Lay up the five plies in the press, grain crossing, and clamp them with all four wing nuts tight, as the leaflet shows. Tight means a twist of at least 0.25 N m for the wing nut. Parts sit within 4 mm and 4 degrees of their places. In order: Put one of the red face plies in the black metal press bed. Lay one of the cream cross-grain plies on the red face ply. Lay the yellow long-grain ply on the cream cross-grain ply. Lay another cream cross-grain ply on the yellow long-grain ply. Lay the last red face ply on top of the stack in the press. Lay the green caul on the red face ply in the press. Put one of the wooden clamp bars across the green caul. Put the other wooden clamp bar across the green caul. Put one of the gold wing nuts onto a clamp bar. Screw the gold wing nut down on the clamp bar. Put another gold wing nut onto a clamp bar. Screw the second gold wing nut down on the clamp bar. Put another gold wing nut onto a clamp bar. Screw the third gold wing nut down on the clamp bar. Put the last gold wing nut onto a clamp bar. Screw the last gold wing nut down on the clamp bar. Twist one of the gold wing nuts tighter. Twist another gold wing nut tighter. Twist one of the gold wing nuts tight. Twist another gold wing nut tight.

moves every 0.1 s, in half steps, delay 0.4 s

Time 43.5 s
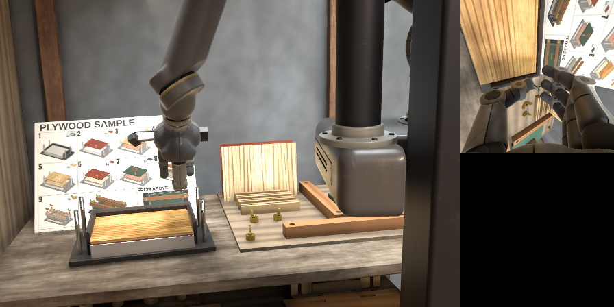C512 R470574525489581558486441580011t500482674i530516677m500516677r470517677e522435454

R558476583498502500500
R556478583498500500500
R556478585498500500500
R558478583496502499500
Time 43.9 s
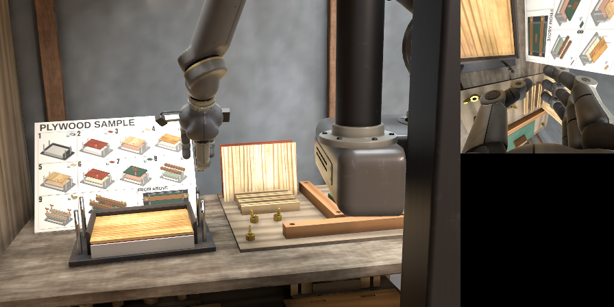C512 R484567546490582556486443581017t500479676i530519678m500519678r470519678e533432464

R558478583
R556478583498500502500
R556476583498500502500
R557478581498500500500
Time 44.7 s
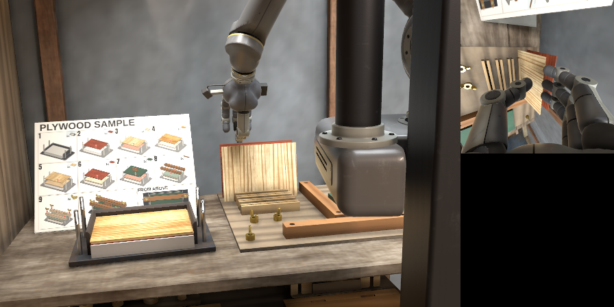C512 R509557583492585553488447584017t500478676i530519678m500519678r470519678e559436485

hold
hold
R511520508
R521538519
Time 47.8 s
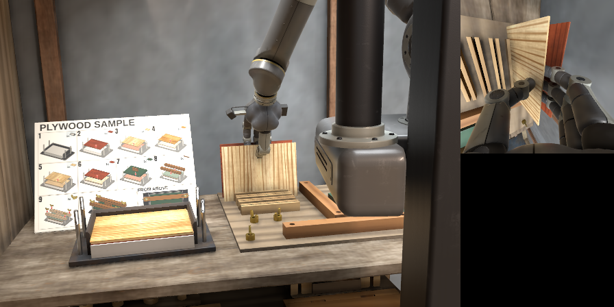C512 R520575594492585552487447584002t500485676i530512678m500511678r470511678e558447494

hold
hold
R503476474
R506450450e505444456
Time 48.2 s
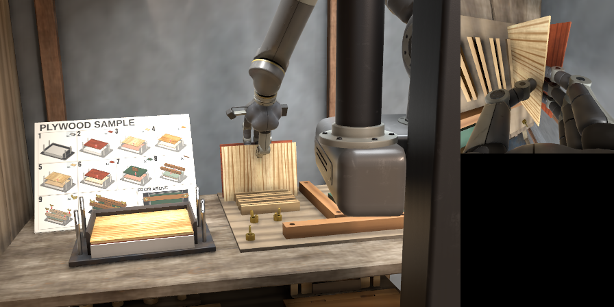C512 R520575594492585552487448584000t500487675i530511677m500510678r470510678e558447495

R507432444
R509426455
R505416466502500500500
R503404476r500490496
R498402479502500500500
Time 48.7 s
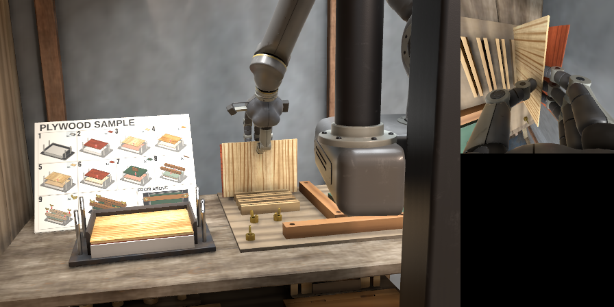C512 R521568587492585552487447584000t500488675i530510677m500509677r470509677e560438487

R494408478
R481426472500500500500
R466444465502500500500
R450468453
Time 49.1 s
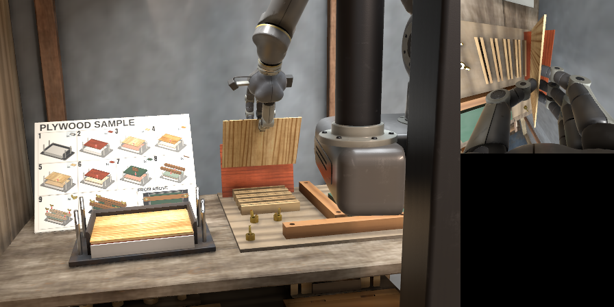C512 R522548580492584554488445583000t500488675i530509677m500508677r470508676e567426475

R438490444502500498500
R429506438
R422514433502498500500
R420518433
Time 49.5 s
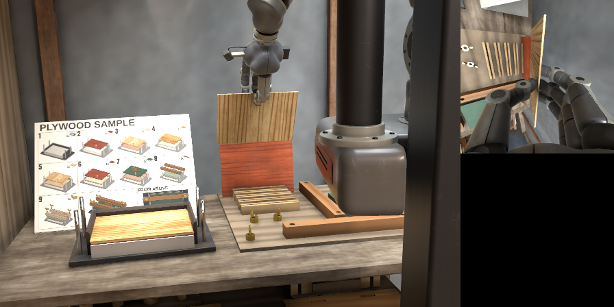C512 R517533573491583556488444582000t500488675i530509677m500508677r470508676e567420466

R420520431502500500500e462504486
R418518432502500500500
R418518432502498500500
R418518430502498500500
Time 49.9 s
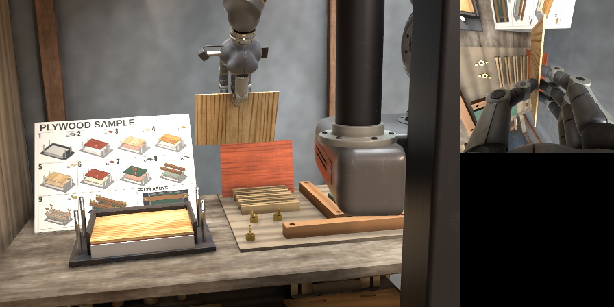C512 R503534561491582557487442581000t500488675i530509677m500508677r470508676e560419461

R420520431502498500500
R420520433504498501500
R420518433
R418518430502498500500
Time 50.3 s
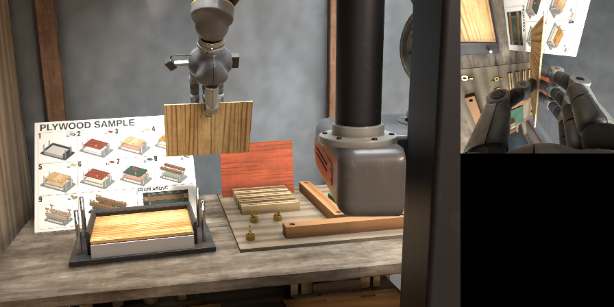C512 R483539544490581558487441580000t500488675i530509677m500508677r470508676e549421457

R420518433502498500500
R429522438
R439526449502500500500
R456534464
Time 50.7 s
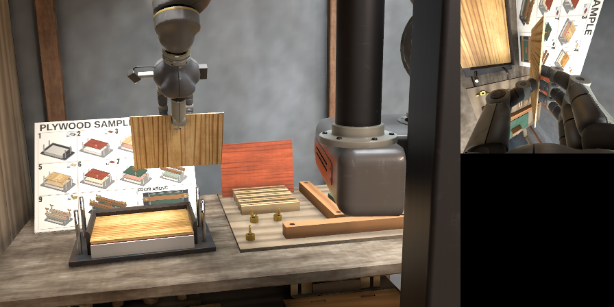C512 R465543528489580560486439578000t500488675i530509677m500508677r470508676e538424455

R476542479502498500500
R490548490
R499548496
R500530500
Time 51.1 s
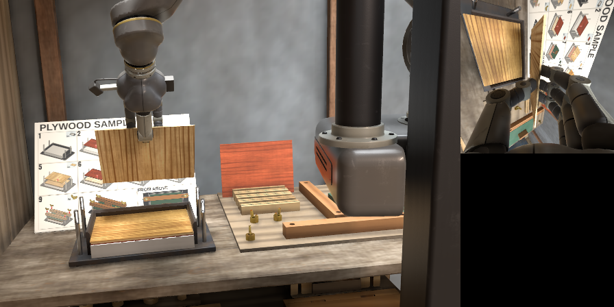C512 R451548517489579560486439578000t500488675i530509677m500508677r470508676e530428453

hold
hold
hold
R502514502504500501500
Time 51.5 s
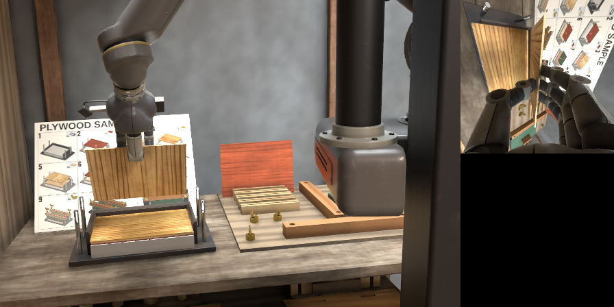C512 R448559514489578561485438577000t500488675i530509677m500508677r470508676e523434454

R499528504506498501500
R499530504506498501500
R500526502
R500524500504500501500
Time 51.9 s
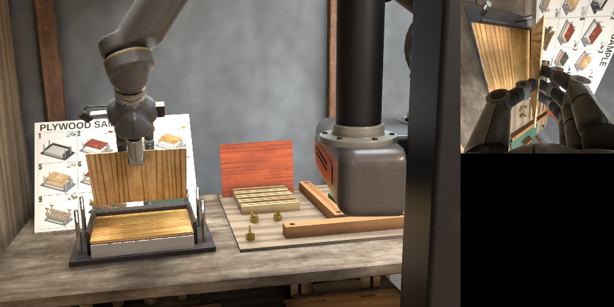C512 R448559514488578561485437577000t500488675i530509677m500508677r470508676e522435454

R500522500
R500514500
hold
hold
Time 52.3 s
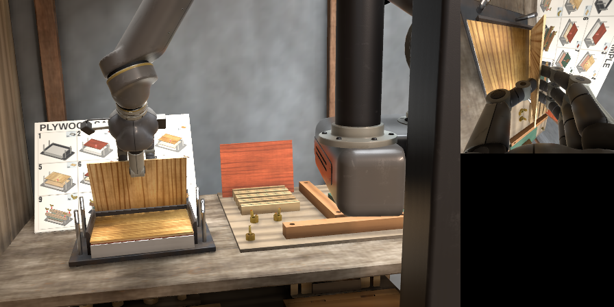C512 R448565515488576564485435575000t500488675i530509677m500508677r470508676e519438454

Rr500491497
R500500498498500500500t500517492i500492497m500491497r500493498
R503502495494500499500t500506497i500497499m500497499r500498499
R504504491490502498500t500499500i500501500m500501500r500501500
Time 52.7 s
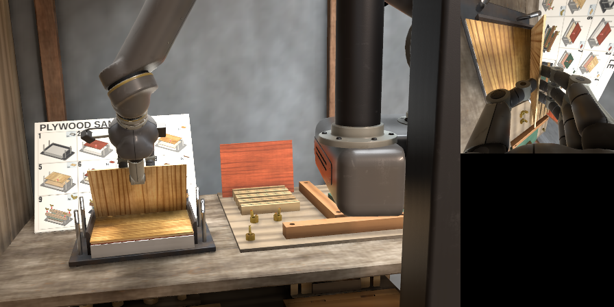C512 R448569515488575565485434574000t500488675i530509677m500508677r470508676e516440454

R504514482492502500500t500498500i500502500m500502500r500502500
R503528474t500497500i500504500m500503500r500503500
R504538470t500496500i500505500m500504500r500504500
R506542473t500487500i500513501m500514500r500513500
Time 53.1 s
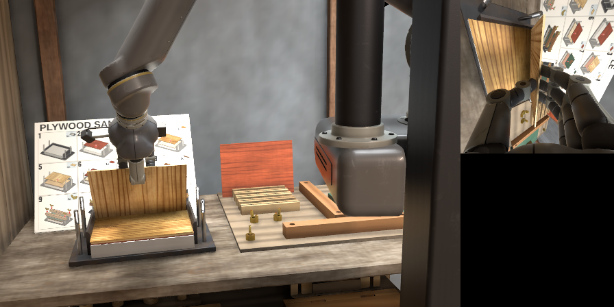C512 R448569514488577563485436575000t500488675i530509677m500509677r470509677e517439455

R507544475t500487500i500513501m500514500r500514500
R505544476i500510501r500511501
R504542480r500506501
R504542482m500502501
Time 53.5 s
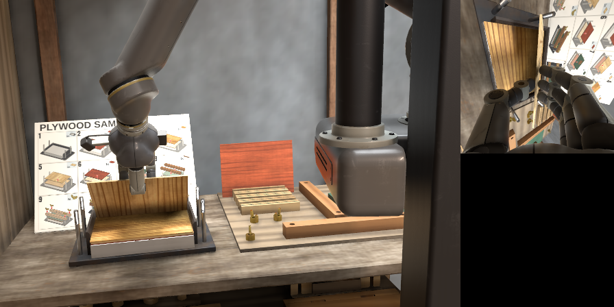C512 R449576508488579561486438577006t500483675i530514677m500513677r470513677e514442455

R502536488
R502530488i500501500
R504520478
R507514467
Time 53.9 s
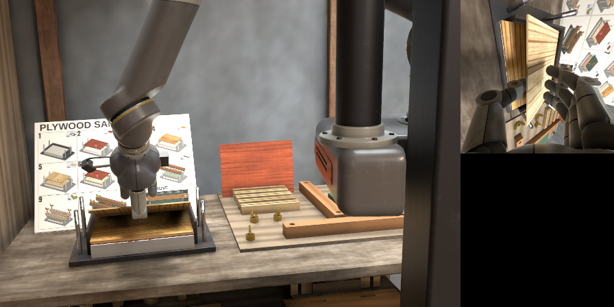C512 R450584504488579561486438577030t500472675i530525678m500525677r470525678e510446454

R504512472
R502514488
R502514500
R502510502
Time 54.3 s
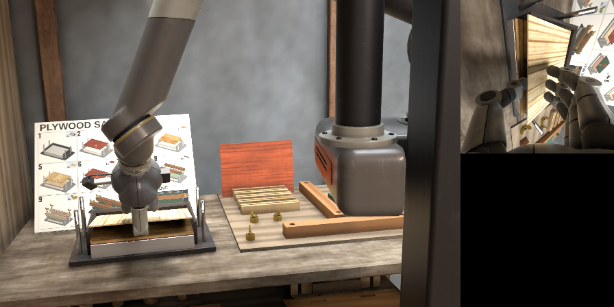C512 R451592499488579561486438577032t500471675i530526678m500526678r470526678e506451452

R500506502
R499502504
hold
hold
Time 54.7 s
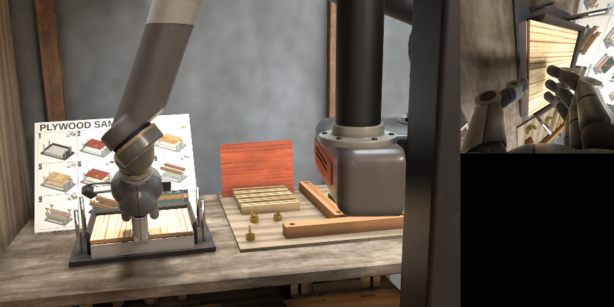C512 R451594497488579561486438577032t500471675i530526678m500526678r470526678e505452452

R500498500
hold
R500496500t500503500i500496500m500495499r500496500
R502474498m500494499r500495500
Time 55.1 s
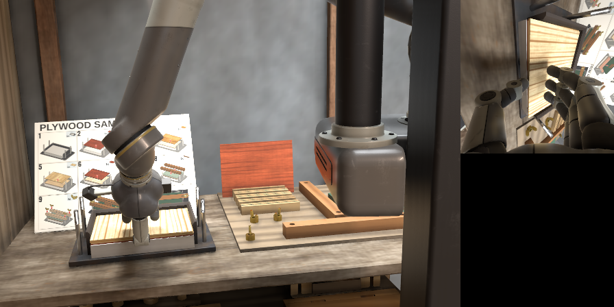C512 R451595498488579561486438577032t500471675i530526678m500526678r470526678e504453453

R508452502t500504501i500496500m500495500
R523448525t500503500i500496500r500497500
R536456552498502500500t500504500
R544464572t500505498m500497499r500497499
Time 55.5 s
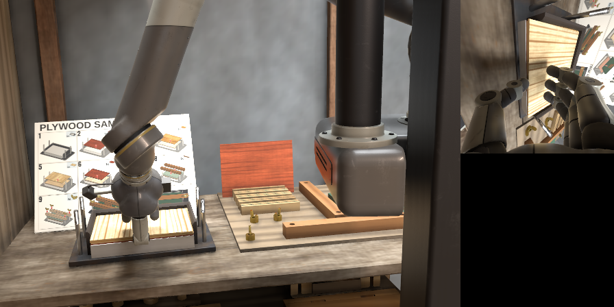C512 R451594498488579561486438577028t500472675i530525678m500524678r470524678e505452453

R547464579t500502500m500499500r500499500
R551464580498500498500t500503499i500498499m500497499r500498499
R551464580498502500500t500500501i500500501m500501500r500501500
R551466582498502500500t500502500i500498500m500499500r500499500
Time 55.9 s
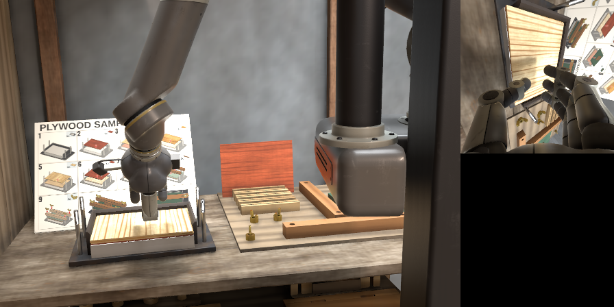C512 R458583507489579560486439578020t500477675i530520678m500520678r470520678e514442456

R549468581t500506498i500496499m500497499r500497499
R549468581498502500500t500499501i500501500m500501501r500501501
R551470582
R551474582498500500500r500502501
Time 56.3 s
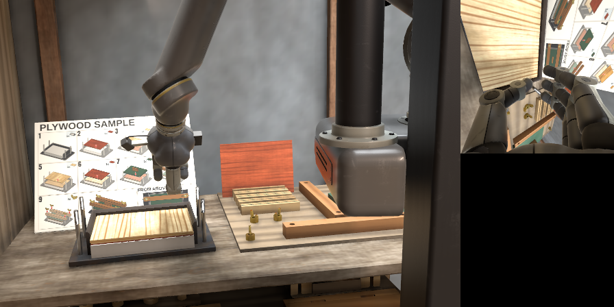C512 R468575525490580559486440579017t500479675i530519678m500519678r470519677e525437461

R551476582m500501500
R552478584498502500500t500499500
R552480584
R550482584
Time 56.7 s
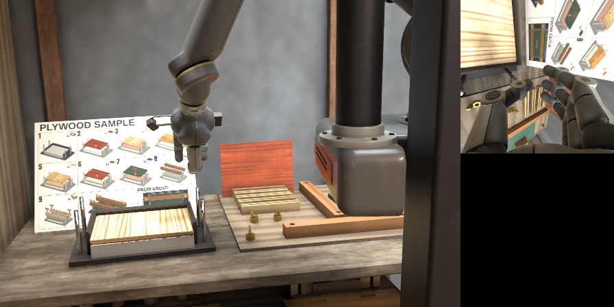C512 R479568544490581558486441580017t500479676i530520678m500519678r470520678e534434467

R550480584
R552480584498500502500
R552480584
R552480584498502500500
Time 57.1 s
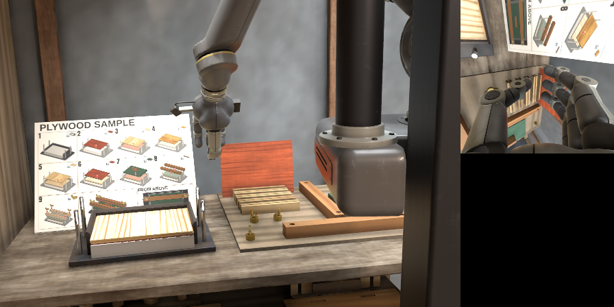C512 R490564563491582557487442580019t500478676i530520678m500520678r470520678e542434475

R551480582
R551480582
R551480580
R547494561500500500500
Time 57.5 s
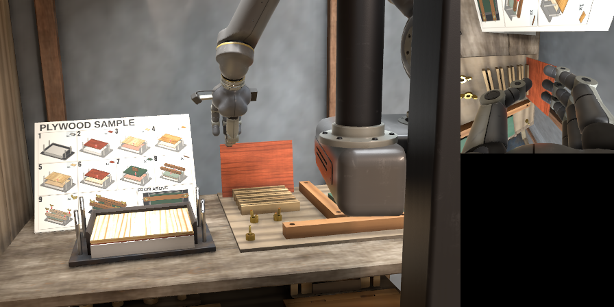C512 R502560581492583556488444582019t500478676i530520678m500520678r470520678e553437484

R537510536
R520510514
hold
hold
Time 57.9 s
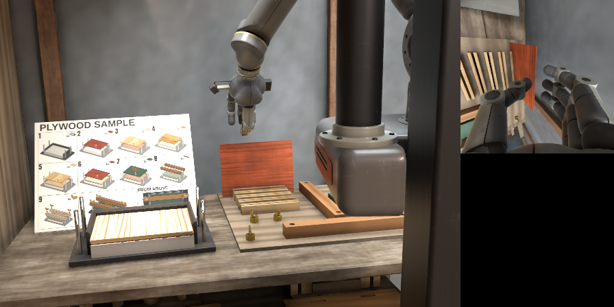C512 R512557598492583555488444582019t500478676i530520678m500520678r470520678e563443492

hold
R510520510
R518540520e509530524
R520546520e511532527
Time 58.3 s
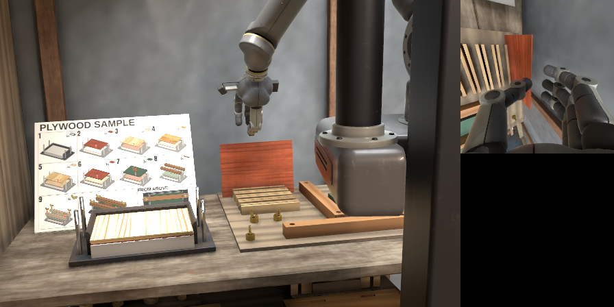C512 R515558600492583555488444582019t500478676i530520678m500520678r470520678e564444493

R515538515500500502500e502524519
R509528508
R504524501
R500522498
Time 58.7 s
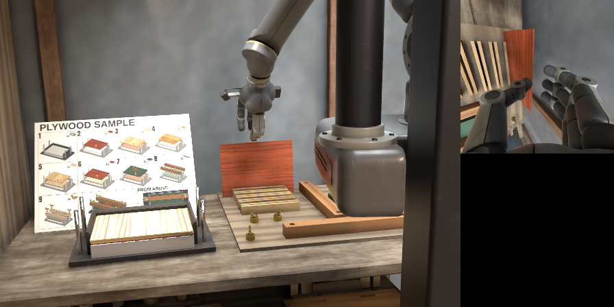C512 R518565603492583555488444582019t500478676i530520678m500520678r470520678e565449497

R501522496
R501522496
R500520498
R502512498
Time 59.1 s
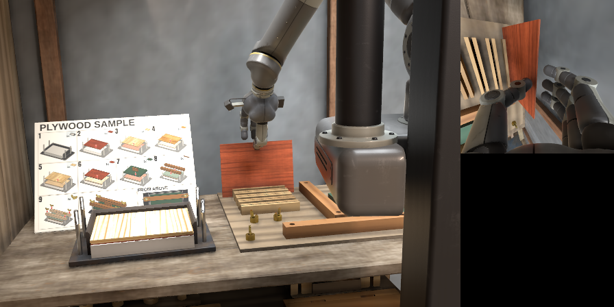C512 R519571604491583555488444582019t500478676i530520678m500520678r470520678e564452499

hold
hold
hold
Rt500504500i500496500m500496500r500496500
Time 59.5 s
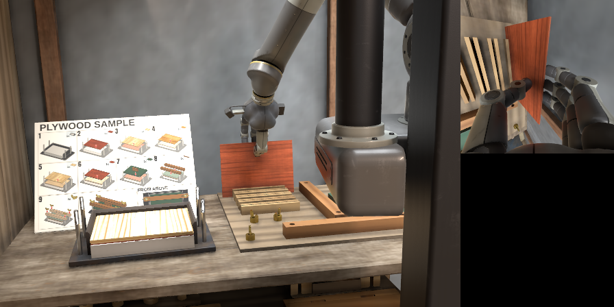C512 R519575604492583555488444582019t500478676i530520678m500520678r470520678e562453500

Rt500505500i500495500m500495500r500495500
Rt500505500i500495500m500495500r500495500
Rt500505500i500495500m500495500r500495500
Rt500505500i500495500m500495500r500495500
Rt500505500i500495500m500495500r500495500
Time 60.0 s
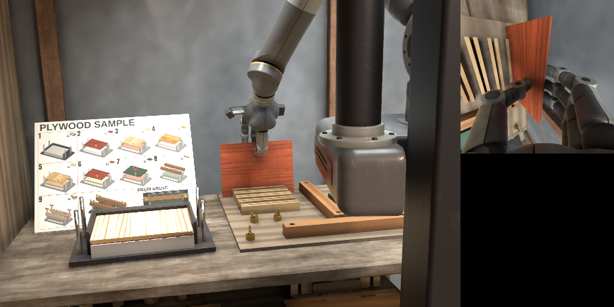C512 R519575604491583555488444582014t500480676i530518678m500517678r470517678e562453500

Rt500499500i500495500m500498500r500494500
Rt500509496i500495498m500495498r500495498
Rt500519490i500491495m500490495r500491495
Rt500527486i500488494m500487494r500488494
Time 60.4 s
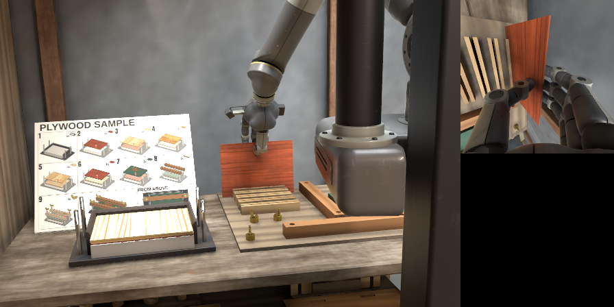C512 R519575604491583555488444582006t500484676i530513678m500513679r470513678e562453500

Rt500525487
R500498502i500488495m500488495r500488495
hold
hold
R503478474m500487494r500488494
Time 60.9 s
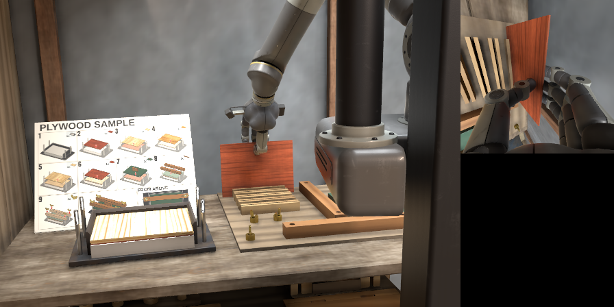C512 R519575603492583555488444582000t500487675i530511677m500510678r470510678e562453500

R507454448
R508436442
R508432449
R506424462500500500500
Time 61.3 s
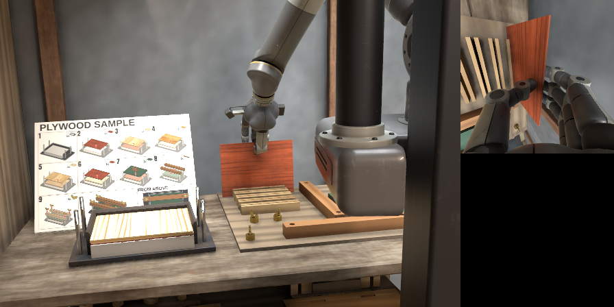C512 R519575603492583555488445583000t500487674i530511677m500510678r470510678e562451498

R502412472502500498500
R501404476e534454454
R497406477502500500500e536458454
R494422470
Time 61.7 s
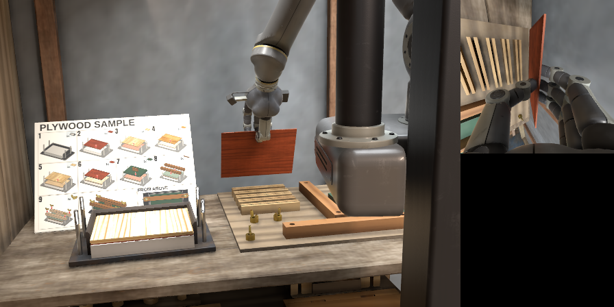C512 R521560591491583556488444582000t500489674i530509677m500509677r470508676e565437487

R485442456500500500500
R474464439502500500500
R467480430
R460498418
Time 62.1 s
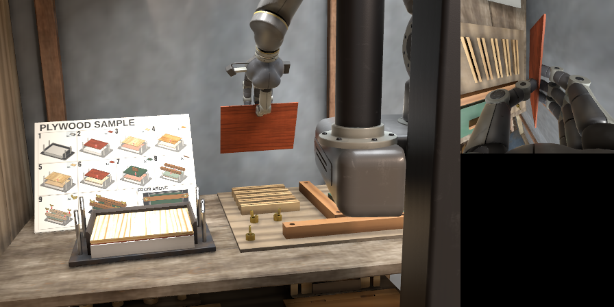C512 R521542587491581558488442580000t500489674i530509677m500509677r470508676e570429479

R453510413500498500500
R446516413
R442516417
R434516423500500498500
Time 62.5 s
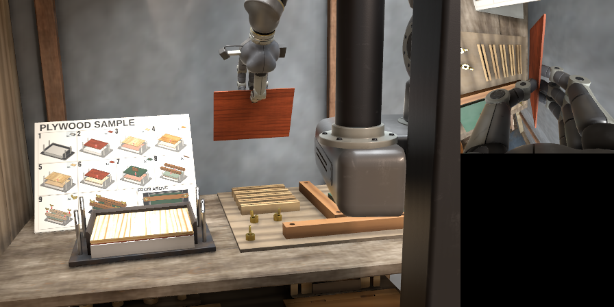C512 R516533575491580559488440580000t500489674i530509677m500509677r470508676e569421467

R429518428
R422518433500498500500
R417518436
R416516440502498500500e462514506
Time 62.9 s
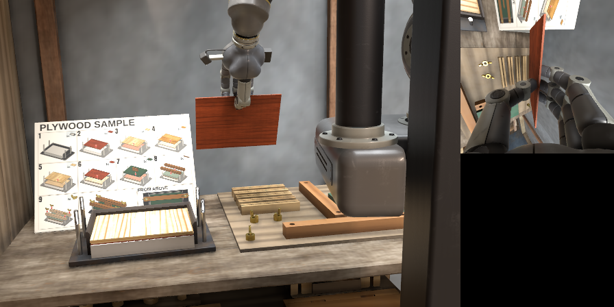C512 R505536555490580559488440579000t500489674i530509677m500509677r470508676e562417458

R414516442
R414516444
R412516443t500521490i500488495m500489496r500490497
R412516443502498500500
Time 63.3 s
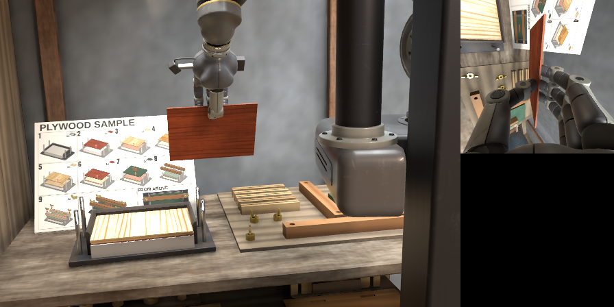C512 R485540538490580560487440579000t500489674i530509677m500509677r470508676e552419456

R415516446
R424520452
R435526460502498502500
R455534472
